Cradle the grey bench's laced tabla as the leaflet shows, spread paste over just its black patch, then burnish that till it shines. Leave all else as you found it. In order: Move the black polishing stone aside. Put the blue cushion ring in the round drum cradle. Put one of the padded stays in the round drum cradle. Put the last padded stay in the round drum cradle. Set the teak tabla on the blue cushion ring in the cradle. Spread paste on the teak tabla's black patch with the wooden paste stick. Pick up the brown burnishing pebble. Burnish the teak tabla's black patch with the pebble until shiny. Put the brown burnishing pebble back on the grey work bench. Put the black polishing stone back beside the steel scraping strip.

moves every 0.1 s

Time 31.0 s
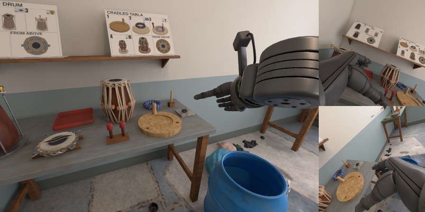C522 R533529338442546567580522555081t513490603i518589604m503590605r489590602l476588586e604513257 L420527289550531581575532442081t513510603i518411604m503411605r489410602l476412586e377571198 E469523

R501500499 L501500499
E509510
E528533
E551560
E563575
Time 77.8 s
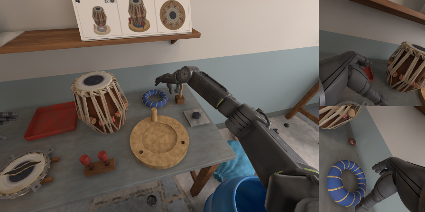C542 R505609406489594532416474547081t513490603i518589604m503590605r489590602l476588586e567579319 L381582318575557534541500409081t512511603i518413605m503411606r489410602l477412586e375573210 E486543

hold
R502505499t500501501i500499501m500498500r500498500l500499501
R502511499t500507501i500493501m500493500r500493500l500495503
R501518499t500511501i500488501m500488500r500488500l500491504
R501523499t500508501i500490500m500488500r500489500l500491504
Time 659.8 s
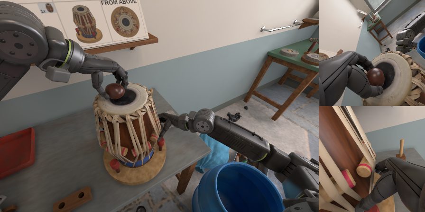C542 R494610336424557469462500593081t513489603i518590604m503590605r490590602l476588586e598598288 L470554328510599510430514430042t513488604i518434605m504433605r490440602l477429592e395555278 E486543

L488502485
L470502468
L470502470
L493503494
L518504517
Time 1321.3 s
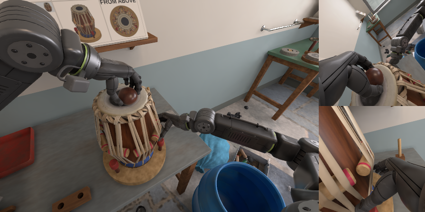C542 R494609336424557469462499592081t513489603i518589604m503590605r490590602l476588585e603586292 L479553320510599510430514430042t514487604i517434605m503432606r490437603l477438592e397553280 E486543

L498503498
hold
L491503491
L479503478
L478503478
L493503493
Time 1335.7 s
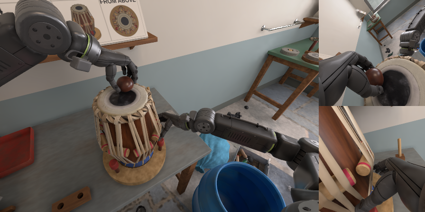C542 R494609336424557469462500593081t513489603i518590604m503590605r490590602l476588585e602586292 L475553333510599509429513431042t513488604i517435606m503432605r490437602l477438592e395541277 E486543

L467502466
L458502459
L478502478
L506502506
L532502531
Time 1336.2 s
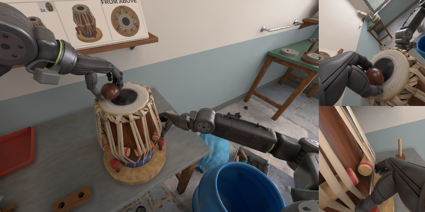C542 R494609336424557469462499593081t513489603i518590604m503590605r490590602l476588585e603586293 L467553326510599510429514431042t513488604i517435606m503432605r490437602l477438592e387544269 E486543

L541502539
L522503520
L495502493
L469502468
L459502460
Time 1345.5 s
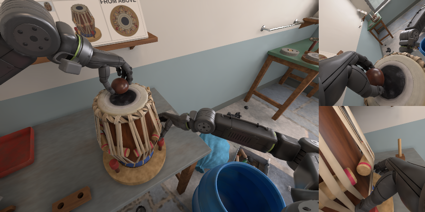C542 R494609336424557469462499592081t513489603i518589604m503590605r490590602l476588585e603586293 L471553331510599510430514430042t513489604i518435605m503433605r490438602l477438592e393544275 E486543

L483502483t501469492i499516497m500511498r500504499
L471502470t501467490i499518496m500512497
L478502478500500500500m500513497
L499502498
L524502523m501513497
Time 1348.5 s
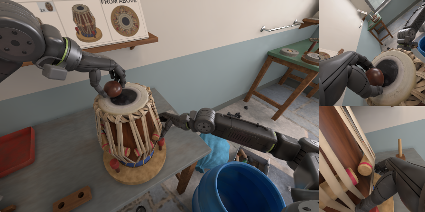C542 R494609336424557469462499593081t513489603i518590604m503590605r490590602l476588585e603586293 L467553327510599510430514430042t513488604i518435605m503433605r489438602l477438592e390547273 E486543

L524503522
L505503503
L493503492
hold
hold
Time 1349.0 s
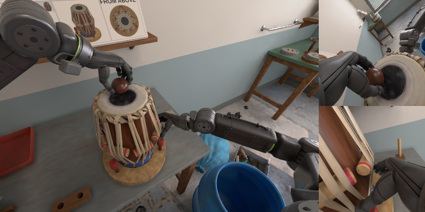C542 R494609336424557469462499592081t513489603i518589604m503590605r490590602l476588585e603586293 L471553331510599510430514430042t513488604i518435605m503432605r489438602l477438592e393547276 E486543

hold
hold
L489503489
L473503473
L472503471499500500500
L487503486
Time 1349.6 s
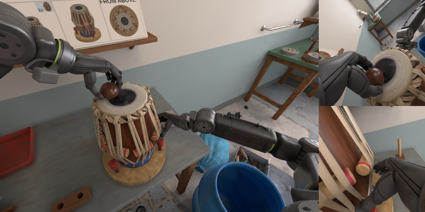C542 R494609336424557469462499592081t513489603i518589604m503590605r490590602l476588585e602586292 L465553325510599511430515430042t513488604i518435605m503432605r489438602l477438592e387548270 E486543

L512503511
L533503532
L532503532
L514503513
L488503487
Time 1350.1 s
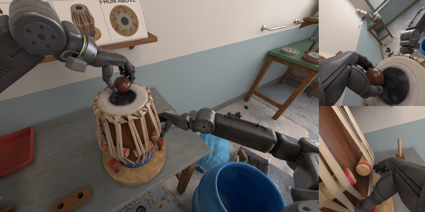C542 R494609336424557469462499593081t513489603i518589604m503590605r490590602l476588585e602586292 L472553332510599509430513430042t513488604i518435605m503432605r489438602l477438592e395547278 E486543

L467502467
L467503467
L485502485
L510503510
L533502531
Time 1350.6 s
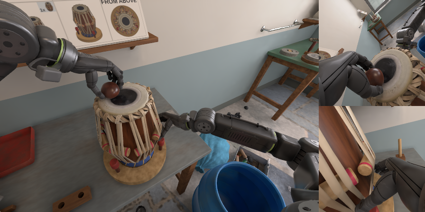C542 R494609336424557469462499593081t513489603i518590604m503590605r490590602l476588585e603586293 L467553327510599510430514430042t513488604i518435605m503433605r489438602l477438592e389548272 E486543

L533503531
L516503513
L490503489
L468503468
L467503467
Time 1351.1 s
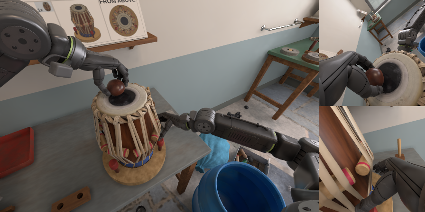C542 R494609336424557469462499592081t513489603i518589604m503590605r490590602l476588585e602586292 L467553327510599510430514430042t513488604i518435605m503432605r489438602l477438592e391548274 E486543

L483503483
L508502508
L530503530
L532503531
L517503515
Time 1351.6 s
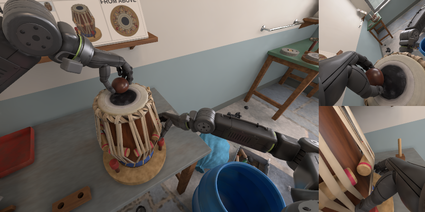C542 R494609336424557469462499593081t513489603i518589604m503590605r490590602l476588585e603586293 L472553333510599509430513430042t513488604i518435605m503433605r489438602l477438592e394548277 E486543

L492503490
L469503469
L467503468
L482503482t501468491m501514496r502505499
L507502506
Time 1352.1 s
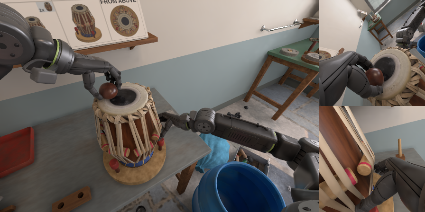C542 R494609336424557469462499592081t513489603i518589604m503590605r490590602l476588585e603586293 L465553325510599510430514430042t513488604i518435605m504433605r489438602l477438592e388550271 E486543

L529503528
L532503531
L518503516
L494503492
L471503471t501466490m500512497r501503500
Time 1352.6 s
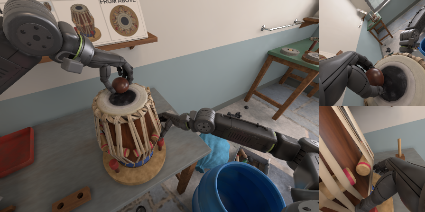C542 R494609336424557469462499592081t513489603i518589604m503590605r490590602l476588585e602586292 L471553331510599509430514430042t513489604i518436605m504433604r490438602l477438592e394549278 E486543

L468503468
L481502481
L505503505
L528503527
L532503531
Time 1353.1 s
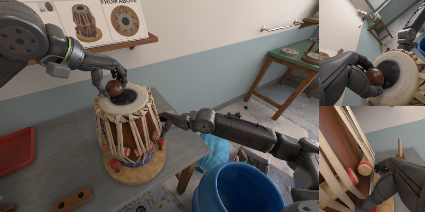C542 R494609336424557469462499593081t513489603i518590604m503590605r490590602l476588585e603586293 L470553330510599509430514430042t512489604i518436605m504433605r490437602l477438592e392550275 E486543

L519503517
L495503494
L472503472
L468503468t503467491r500505499
L480502480
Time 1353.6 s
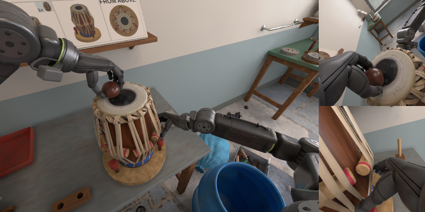C542 R494609336424557469462499592081t513489603i518589604m503590605r490590602l476588585e603586293 L465553325510599510430514430042t512488604i518435605m504432605r490437602l477438592e390551273 E486543

L503502503
L527503526
L532503530
L521503519
L497503496
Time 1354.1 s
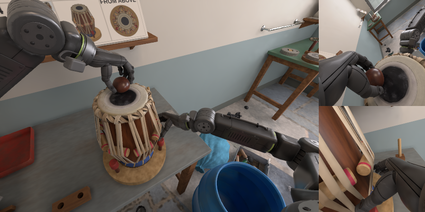C542 R494609336424557469462499593081t513489603i518589604m503590605r490590602l476588585e603586293 L472553333510599509430513430042t513489604i518436605m504433604r489438602l477438592e396550279 E486543

L473503473
L468503468
L479502479
L502502502
L525503525
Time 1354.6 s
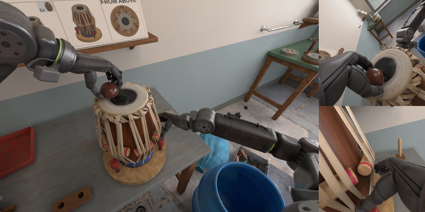C542 R494609336424557469462499593081t513489603i518590604m503590605r490590602l476588585e603586293 L466553327510599510430514430042t513488604i518435605m504433605r489438602l477438592e390551273 E486543

L529503528
L516503514
L501503499
L495503493
L496503495
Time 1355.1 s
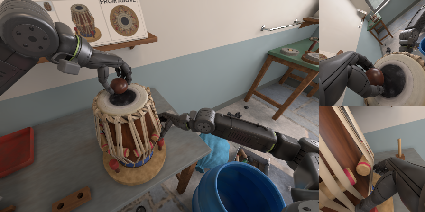C542 R494609336424557469462499592081t513489603i518589604m503590605r490590602l476588585e603586293 L471553331510599510430514430042t513488604i518435605m503433604r489438602l477438592e394550278 E486543

hold
hold
L496503496
L481503482
L470503471
L479503480
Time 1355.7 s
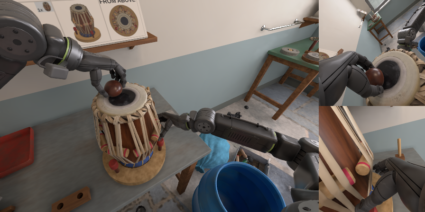C542 R494609336424557469462499592081t513489603i518589604m503590605r490590602l476588585e602586292 L466553326510599510430514430042t513488604i518435605m503432605r489438602l477438592e390551273 E486543

L502502502
L527502526
L538503537
L524503522
L499503497t500467490r501505499
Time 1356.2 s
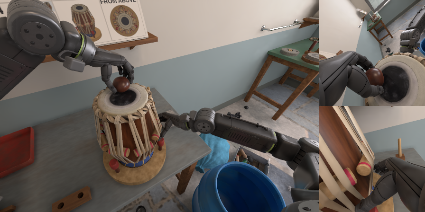C542 R494609336424557469462500593081t513489603i518589604m503590605r490590602l476588585e603586292 L473553333510599509430513430042t514488604i518435605m503433604r489438602l477438592e397550280 E486543

L473503472
L461503462
L475503476
L500503500
L526503525
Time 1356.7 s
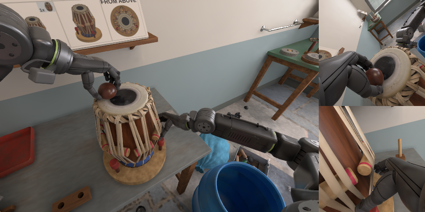C542 R494609336424557469462499593081t513489603i518590604m503590605r490590602l476588585e603586293 L465553326510599510430514430042t513488604i518435605m504433605r489438602l477438592e390552273 E486543

L537503536
L524503522
L500503499
L475503474
L463503463
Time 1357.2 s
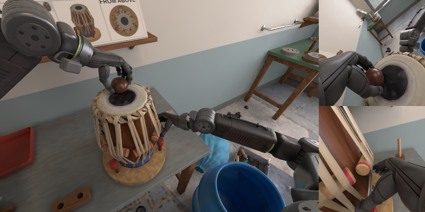C542 R494609336424557469462499592081t513489603i518589604m503590605r490590602l476588585e602586292 L471553332510599509430513430042t512488604i518436605m504433604r489438602l477438592e394552277 E486543

L475502475
L498503499
L524503524
L537503536
L525503522
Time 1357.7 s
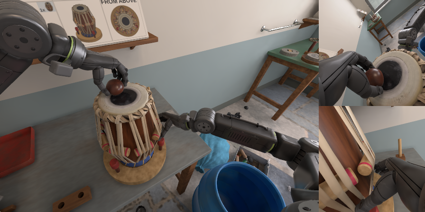C542 R494609336424557469462499593081t513489603i518590604m503590605r490590602l476588585e603586293 L470553331510599509430514430042t512489604i518436605m504433604r489438602l477438592e395552279 E486543

L501503499
L475503475
L463503464
L475502476
L498502498
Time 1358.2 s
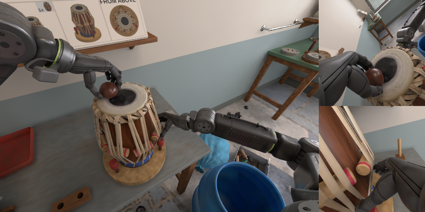C542 R494609336424557469462499592081t513489603i518589604m503590605r490590602l476588585e603586293 L464553325510599510430514430042t512488604i518436605m504433604r489438602l477438592e389553272 E486543

L524502523
L537503535
L525503523
L501503499t503466490
L475503474
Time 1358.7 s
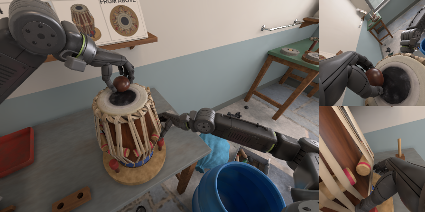C542 R494609336424557469462499593081t513489603i518589604m503590605r490590602l476588585e602586292 L472553333510599509430513430042t512489604i518436605m504433604r489438602l477438592e396552280 E486543

L463503463
L475503476
L499502499
L525503524
L537503536
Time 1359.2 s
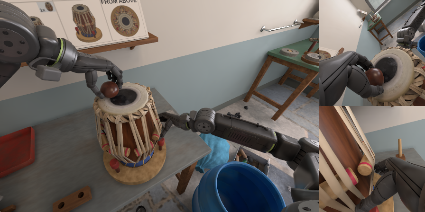C542 R494609336424557469462499593081t513489603i518590604m503590605r490590602l476588585e603586293 L467553328510599510430514430042t514489604i518436605m504433604r489438602l477438592e393554276 E486543

L524503522
L500503498
L474503473
L462503463t500467490
L476502477
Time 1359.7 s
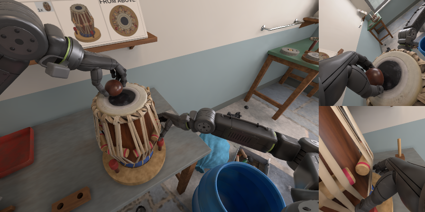C542 R494609336424557469462499592081t513489603i518589604m503590605r490590602l476588585e603586292 L466553327510599510430514430042t514488604i518435605m503433604r489438602l477438592e391554274 E486543

L501502501
L527503526
L538503536
L523503520
L498503496
